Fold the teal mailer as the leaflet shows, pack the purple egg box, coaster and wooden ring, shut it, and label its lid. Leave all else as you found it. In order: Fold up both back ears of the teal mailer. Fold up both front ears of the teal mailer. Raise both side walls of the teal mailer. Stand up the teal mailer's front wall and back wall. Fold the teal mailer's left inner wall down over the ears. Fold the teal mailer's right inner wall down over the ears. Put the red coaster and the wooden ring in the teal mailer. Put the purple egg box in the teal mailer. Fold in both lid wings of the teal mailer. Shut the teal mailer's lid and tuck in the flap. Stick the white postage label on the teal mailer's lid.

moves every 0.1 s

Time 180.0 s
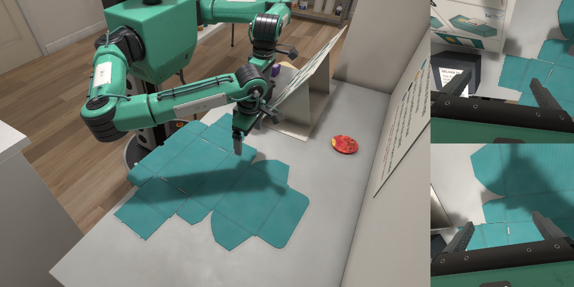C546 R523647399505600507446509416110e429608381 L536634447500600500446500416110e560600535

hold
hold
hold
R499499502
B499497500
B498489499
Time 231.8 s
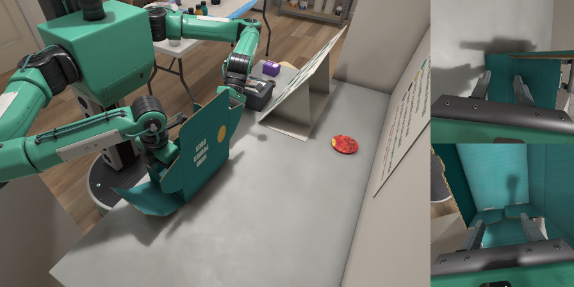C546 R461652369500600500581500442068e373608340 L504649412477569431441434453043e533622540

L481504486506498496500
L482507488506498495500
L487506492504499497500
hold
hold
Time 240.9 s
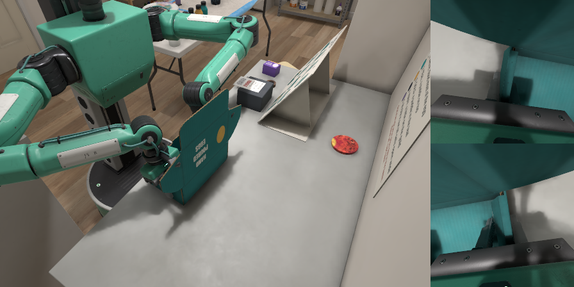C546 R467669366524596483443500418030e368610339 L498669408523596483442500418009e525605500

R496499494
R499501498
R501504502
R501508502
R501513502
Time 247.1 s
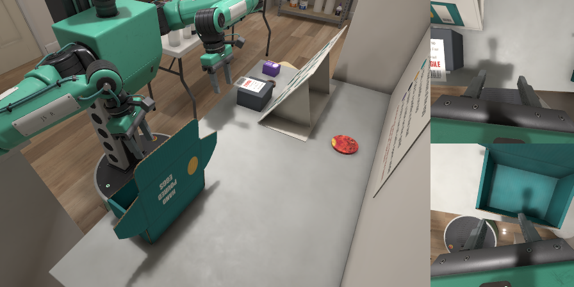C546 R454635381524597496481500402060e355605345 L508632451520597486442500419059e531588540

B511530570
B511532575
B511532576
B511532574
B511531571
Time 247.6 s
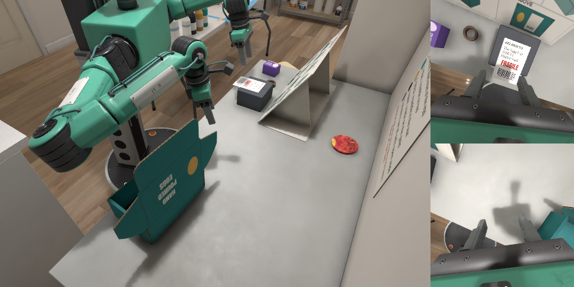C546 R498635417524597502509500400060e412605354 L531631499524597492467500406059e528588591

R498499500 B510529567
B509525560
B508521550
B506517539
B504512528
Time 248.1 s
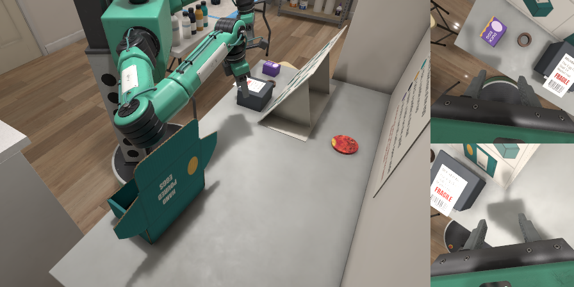C546 R522635449523597507528500404060e452605372 L538631535525597496485500401059e517588627

B503506515
hold
hold
hold
L499499502
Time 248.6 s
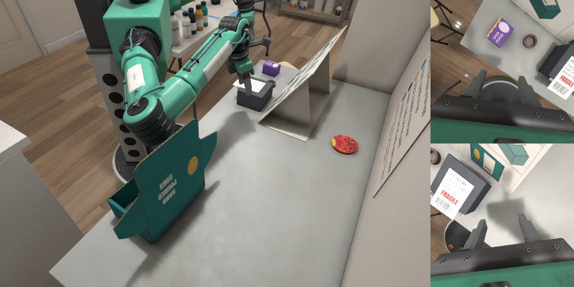C546 R524635451523597507530500405060e457605375 L538631538525597497487500401059e515588631

hold
hold
hold
R506487499500499500540 L507507492500499500516
R513473497500497500540 L515517484500498500500
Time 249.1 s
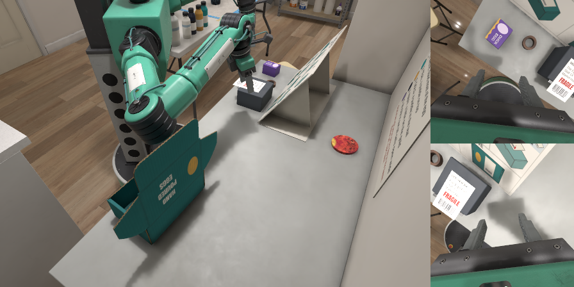C546 R526631450523597508531500405072e458605375 L541634536525597497488500401075e516589630

R520463496500495499540 L523525476500497501500
R525455495500495499528 L527529470499497501500
R526451494500495499500 L529531468499497501500
R527451494500494499500e523481512 L529532469500497500500
R528454493500494499500 L526531472500497500500
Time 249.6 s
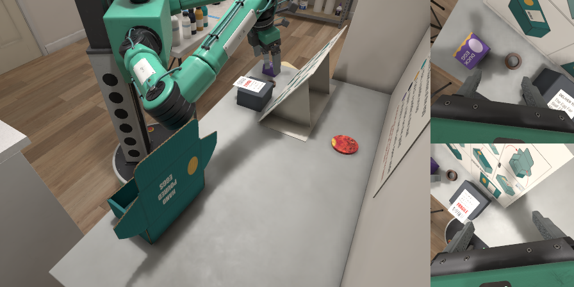C546 R539609447523597510540500408110e469597380 L555649521522597499493500400075e523597612

R531457491500494499500 L521529477499497500500
R537464489500494499500 L512526487
R543472486500493499500 L504521495
R547482484500493499500 L500512500
R549493482499494499500e523491518
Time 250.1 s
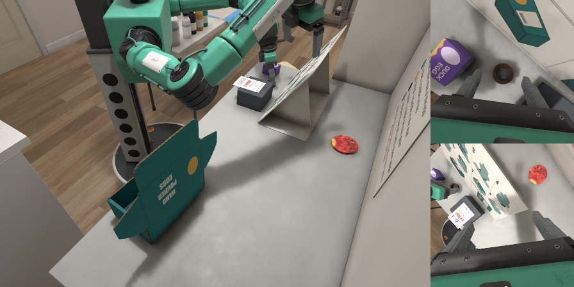C546 R563592439521597515552501415110e483590389 L561662514522597499496500400075e525605605

R550502480499495499500
R550507479500495498500
R550511480500495498500
R550512480499495498500
R549514480499494499500
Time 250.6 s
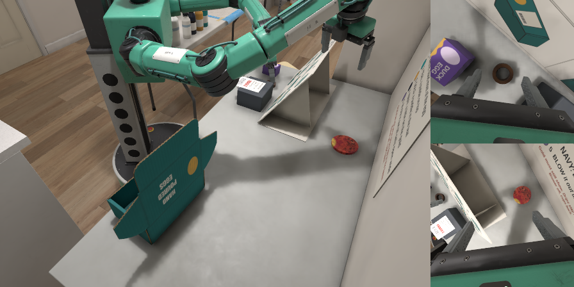C546 R591596428520596517561501421110e497587401 L561662514522597499496500400075e525605605

R547518481499494499500e531496535
R542527483499494498500e528500533
R536536485499494498500
R525545489499494498500
R516552493499494499500
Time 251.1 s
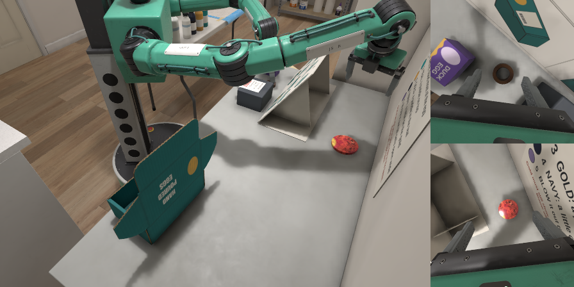C546 R611615420519596520571501429110e510590416 L561662514522597499496500400075e525605605

R507555496500494499500 L499499500
R502554500500494499500
R499554501500495499500e496528489
R498554501500495499500e497526491
R498551501500495499500e499526495
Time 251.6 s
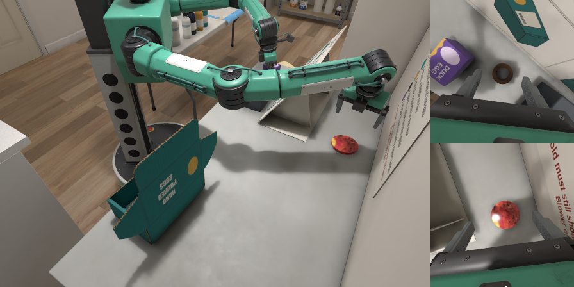C546 R612646420518596523578500437110e509605410 L561662514522597499496500400075e525605605

R498549501500495499500e501525498
R499539501e501519500
R499528501
R498513501
R498504501
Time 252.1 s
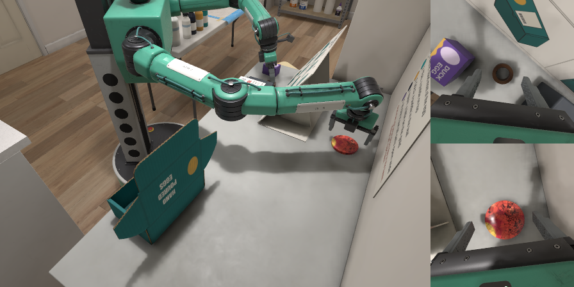C546 R612662420518596524580500440110e508614408 L561662514522597499496500400075e525605605

hold
hold
R500506501 L501507500
R501513500499499500500 L502514499
R501516500 L502517499
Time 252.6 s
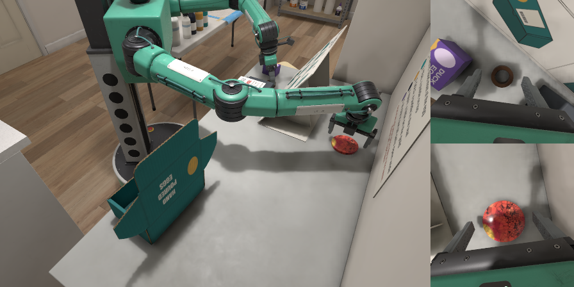C546 R613666420517596523581500441110e509616409 L562666513522597499496500400075e525606604

R500514501500500500500 L500516500
R499513501 L499513501
R499510501 L499510501
L499506501
R498500501
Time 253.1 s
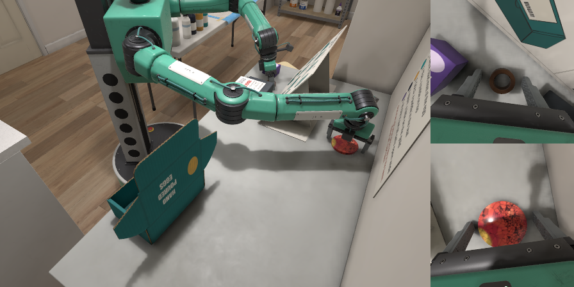C546 R613672420517596524580500441110e509619410 L562671513523597499496500400075e525610604

hold
hold
R498500501500500500473 L498501501500500500464
R498499501 L498500500
hold
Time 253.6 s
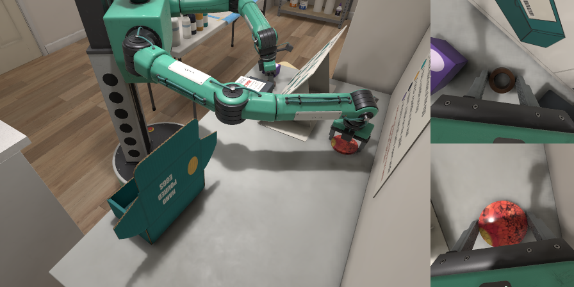C546 R612672420517596524580501441089e509619409 L562671513523597499496500400045e525610603

L499499501
hold
R499496501499500500493 L499497501
R499485501499500500504 L498488501500500500493
R499470501 L496477503500500500504
R498456501500503499500 L488470512500499500500
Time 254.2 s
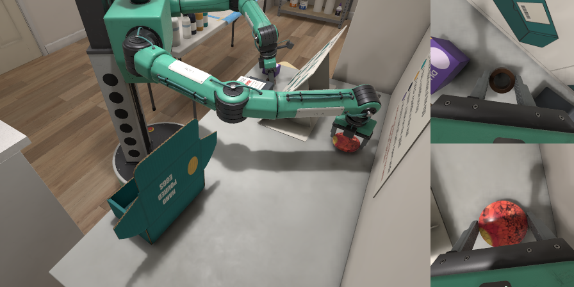C546 R613666419517596523580500441089e509616409 L561667513522597499496500400045e525607604

R498447501500505500500e503476503 L480469520e499491508
R498443501500506500500e505472507 L474471525500498500500e495483526
R499443502501506500500e505473509 L472473528500497500500e493480528
R495444502500506500500 L471473528
R491444501500506500500 L471473528500498501500
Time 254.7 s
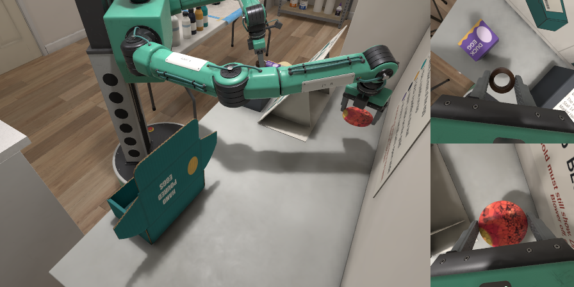C546 R612637420519596521573500432089e509602410 L548651526523597500499500400045e522598618

R485446501500507500500 L471473528500497501500
R479447502500507500500 L472475527500497500500
R472450503500507500500e484481487 L477479522
R467454503501506500500e480483483 L482484517501499501500
R463458503501506500500 L490491509
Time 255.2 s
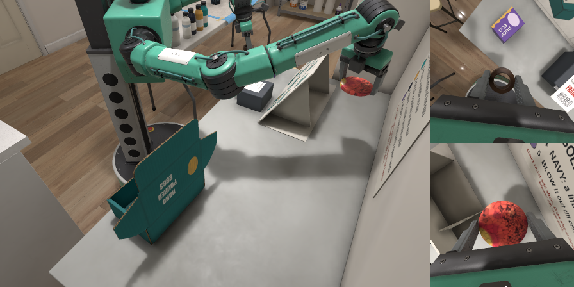C546 R600609420522596518564500423089e501592403 L535639539523597501503500400045e517591631

R461460504500506500500 L497497503500499500500
R459461505500506500500
R457463506501506501500
R453471508501507501500
R451481512500508500500e474500481
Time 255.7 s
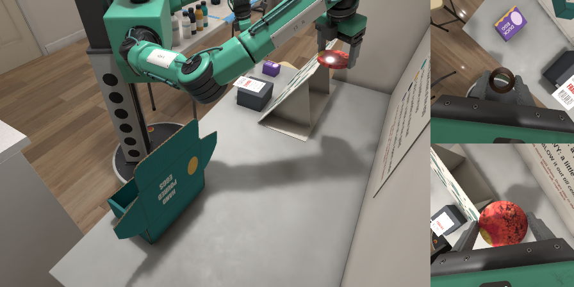C546 R578590422525596516554500416089e488588393 L535639539522597501504500400045e516591631

R451497516500509500500e473505480
R454512519501508501500e473512480
R460524520501507501500
R466531521501507501500
R468535522500506501500
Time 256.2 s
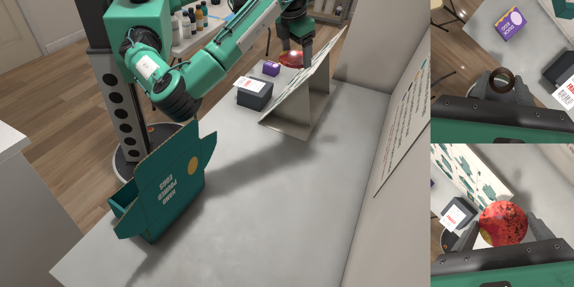C546 R555598431527596511539499408089e473595382 L535639539522597501504500400045e516591631

R468536522500506501500
R468536521501506500500
R469535521501506500500
R469535521500506501500
R469535521500506501500
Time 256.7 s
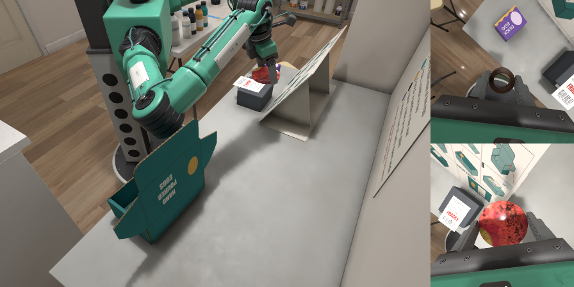C546 R538618442528596508528499404089e462602377 L535639539522597501504500400045e516591631

R469534520501506501500
R470533519501506500500
R474528517500505500500
R481520513500504500500
R490510507
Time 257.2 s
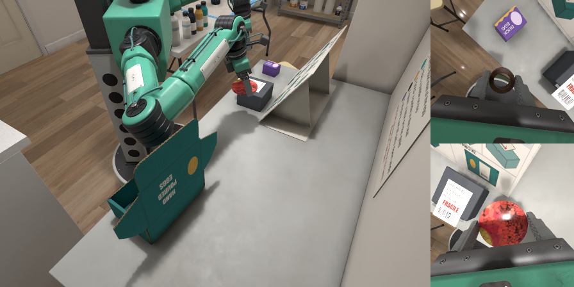C546 R523634451529595505518500402089e456606374 L535639539523597501504500400045e516591631

R496502502
hold
hold
hold
hold
B498496493
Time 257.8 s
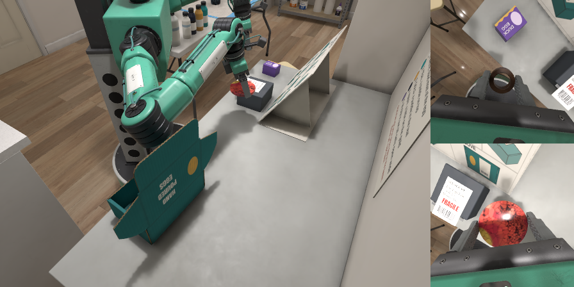C546 R523635451529596505517500402089e456607374 L535639539522597501504500400045e516591631

B495489481
R498499499 B490481468
B486474456
B483468445
B481464437
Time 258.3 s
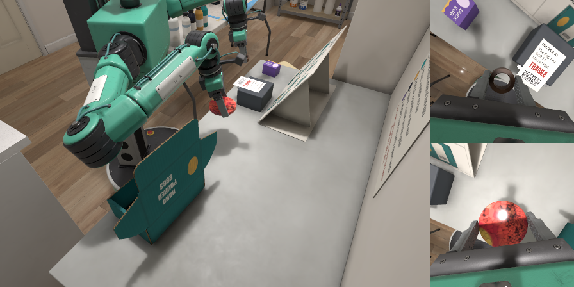C546 R501635421529596500502500400089e428607358 L527639506522597497488500401045e523591604

B479461431
R499499501 B477459427
B476458425
B477458427
B479461432
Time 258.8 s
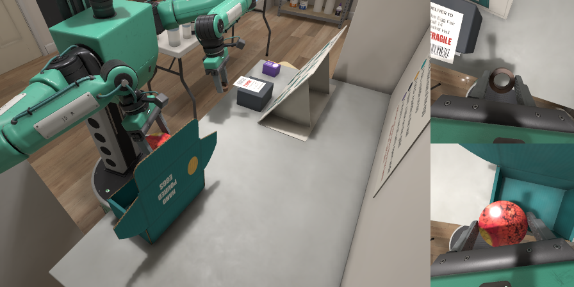C546 R454635378529596493474500403089e367607338 L502639453521597492461500408045e525591549

B481465437
B484470447
B487476457
B491483470
B495490483
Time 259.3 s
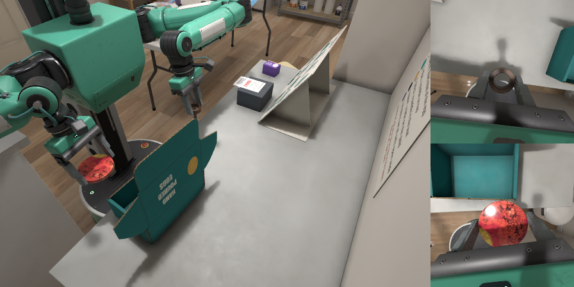C546 R421635360527595488459500409089e325607334 L481639425519597488447500415045e518591513

R501499502500500501500
R501499502
hold
hold
hold
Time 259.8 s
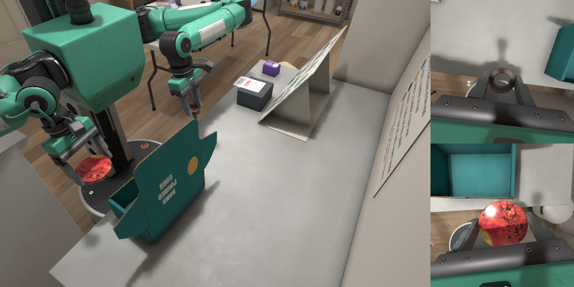C546 R421635359526596488459500409089e322607334 L481639425519597488446500416045e518591511

R511501498500502500500 L499499501
R525504496500504500500
R538507494500506500500
R544508492500507500500
R547508490499507499500
